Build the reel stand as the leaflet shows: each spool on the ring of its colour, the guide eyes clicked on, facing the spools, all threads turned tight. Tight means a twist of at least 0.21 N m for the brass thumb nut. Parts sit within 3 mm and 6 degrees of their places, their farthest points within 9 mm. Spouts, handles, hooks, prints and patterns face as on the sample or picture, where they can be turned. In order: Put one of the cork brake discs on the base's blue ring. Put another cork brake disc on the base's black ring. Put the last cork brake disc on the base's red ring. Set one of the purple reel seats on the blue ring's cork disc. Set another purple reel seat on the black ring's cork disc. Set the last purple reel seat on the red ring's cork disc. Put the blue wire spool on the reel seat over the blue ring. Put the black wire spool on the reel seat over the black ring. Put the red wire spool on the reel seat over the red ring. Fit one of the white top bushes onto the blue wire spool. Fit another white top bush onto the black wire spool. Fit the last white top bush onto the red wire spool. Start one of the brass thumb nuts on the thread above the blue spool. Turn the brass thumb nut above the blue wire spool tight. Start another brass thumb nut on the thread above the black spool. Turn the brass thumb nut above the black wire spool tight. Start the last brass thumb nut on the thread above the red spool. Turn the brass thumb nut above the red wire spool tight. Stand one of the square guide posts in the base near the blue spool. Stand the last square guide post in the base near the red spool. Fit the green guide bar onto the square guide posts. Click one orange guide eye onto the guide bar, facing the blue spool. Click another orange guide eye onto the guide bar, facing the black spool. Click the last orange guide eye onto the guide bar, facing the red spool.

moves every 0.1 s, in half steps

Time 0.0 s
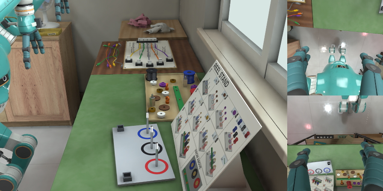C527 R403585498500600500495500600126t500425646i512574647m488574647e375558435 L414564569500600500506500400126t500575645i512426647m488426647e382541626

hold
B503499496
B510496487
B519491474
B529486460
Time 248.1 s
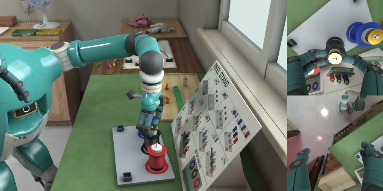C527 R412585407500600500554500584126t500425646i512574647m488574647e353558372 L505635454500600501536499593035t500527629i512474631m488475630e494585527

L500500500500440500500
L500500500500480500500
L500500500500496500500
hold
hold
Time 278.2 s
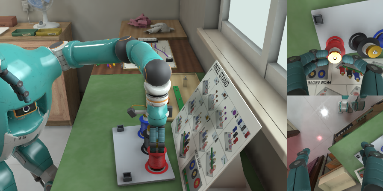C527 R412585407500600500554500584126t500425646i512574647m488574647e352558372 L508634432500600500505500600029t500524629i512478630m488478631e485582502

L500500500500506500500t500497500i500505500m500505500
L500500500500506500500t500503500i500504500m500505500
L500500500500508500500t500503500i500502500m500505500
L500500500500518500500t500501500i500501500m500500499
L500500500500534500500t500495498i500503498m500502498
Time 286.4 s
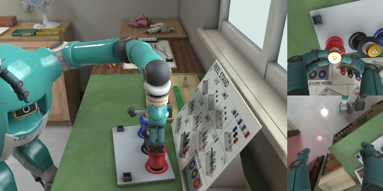C527 R412585407500600500554500584126t500425646i512574647m488574647e353558372 L508634432500600501508499600024t500522630i512480631m488480630e485582502

L500502500500518500500i500499500m500504501
L500502500500534500500m500504501
L501500502500564500500t500498500i500501500m500499500
L498500501500592500500t500494498i500506498m500502498
L498502501500604500500t500490496i500509497m500505497
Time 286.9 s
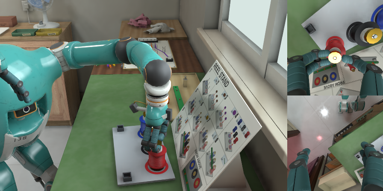C527 R412585407500600500554500584126t500425646i512574647m488574647e353558372 L508634431500600500552500585024t500523629i512481631m488483630e486583502

L500500500502606499500t500489495i500511495m500508496
L501500502502606499500
L499500503500606500500t500490496i500510496m500509497
L501500502500608500500t500491496m500507497
L501500502500606500500t500490495m500508497
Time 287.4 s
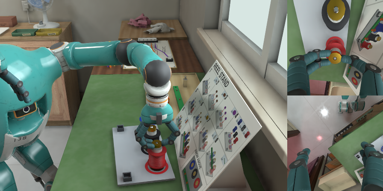C527 R412585407500600500554500584126t500425646i512574647m488574647e352558372 L508634431500600500600500501020t500521629i512483630m488484630e486585502

L501500502500606500500
L501500502500606500500e499496503
L501500502500606500500
L502500503499606498500
L502500503499606498500
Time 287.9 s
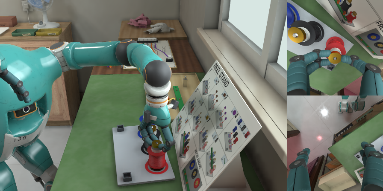C527 R412585407500600500554500584126t500425646i512574647m488574647e353558372 L508634431500600500555500416020t500521629i512483631m488484630e486585502

L503500501500606500500
L503500501502606499500
L503500501500608500500
L503500501500608500500
L503500501500606500500
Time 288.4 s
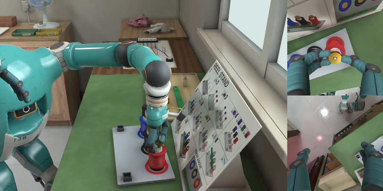C527 R412585407500600500554500584126t500425646i512574647m488574647e353558372 L508634432500600501459501409020t500521629i512483631m488484630e486586502

L503500501500606500500
L503500501500606500500
L503500501500606500500
L503500501498606501500
L502500499498606501500
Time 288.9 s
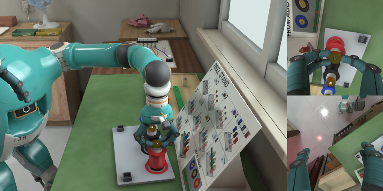C527 R412585407500600500554500584126t500425646i512574647m488574647e353558372 L508634432500600501401500485020t500521629i512483631m488484630e486587502

L502500499500606500500
L502500499500606500500
L502500499500606500500
L502500499500608500500
L500500500500600500500
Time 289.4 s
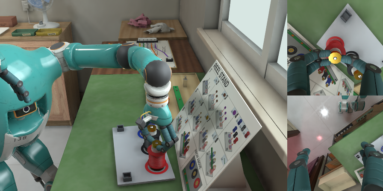C527 R412585407500600500554500584126t500425646i512574647m488574647e353558372 L508634432500600501434499575020t500521629i512483631m488484630e486588501

L500500500500562500500
L500500500500522500500t500491496i500508496m500506497
Lt500493497i500507497m500505498
hold
hold
L500500500500496500500t500496498i500504498m500503499
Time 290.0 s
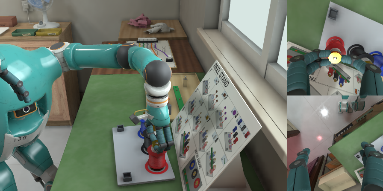C527 R412585407500600500554500584126t500425646i512574647m488574647e353558372 L508634432500600501458499591020t500521629i512483631m488484630e486588502

L500500500500490500500t500499500i500501500m500501500
L500500500500472500500t500501500i500499500m500499500
L500500500500448500500t500503500i500497500m500497500
L500500500500422500500t500504500i500496500m500496500
L500500500500404500500t500506501i500493500m500492500
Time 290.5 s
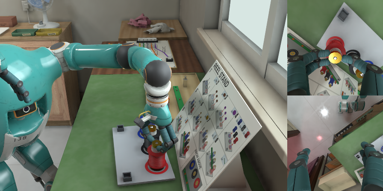C527 R412585407500600500554500584126t500425646i512574647m488574647e353558372 L508634432500600501427499568026t500524630i512480631m488481631e486588501

L500500500500396500500t500504500
L500500500500396500500t500501500
L500500500500396500500e501492502
L500500500500394500500
L500500500500394500500
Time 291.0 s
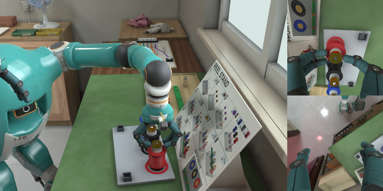C527 R412585407500600500554500584126t500425646i512574647m488574647e352558372 L508634432500600501403500476035t500527630i512474631m488475631e486587502

L500502500500396500500
L500500500500394500500
L500498500499394498500
L500500500499394498500
L500500500500394500500
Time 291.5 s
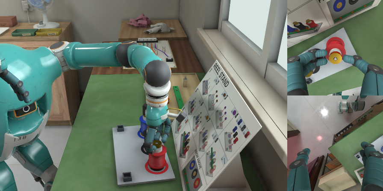C527 R412585407500600500554500584126t500425646i512574647m488574647e352558372 L508634432500600500467500406035t500527630i512474631m488474631e486586502

L500500500500394500500
L500500500500394500500
L500500500498396501500
L500500500498394501500
L500500500500394500500e497490499
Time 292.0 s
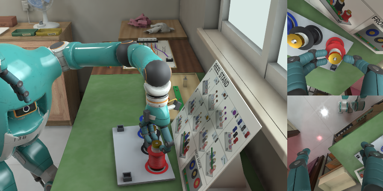C527 R412585407500600500554500584126t500425646i512574647m488574647e352558372 L508634432500600500553500415035t500527630i512474631m488474631e486586502

L500500500500396500500
L500500500500394500500
L500500500500394500500
L500500500500396500500
L500500500500396500500
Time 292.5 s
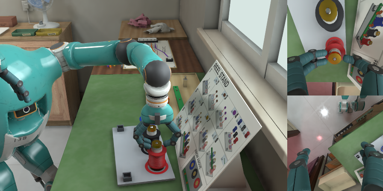C527 R412585407501600500554500584126t500425646i512574647m488574647e353558372 L508634432500600501600500508035t500527630i512474631m488474631e486584502

L500500500500394500500
L500500500498394501500
L500500500498394501500
L500500500500396500500
L500500500500396500500
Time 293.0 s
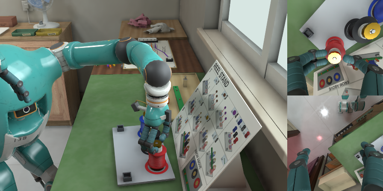C527 R412585407500600500554500584126t500425646i512574647m488574647e353558372 L508635432500600500556500583035t500527630i512474631m488474631e485583502

L500500500500402500500
L500500500500438500500
L500500500500478500500
L500500500
hold
Lt500493500i500505500m500504500
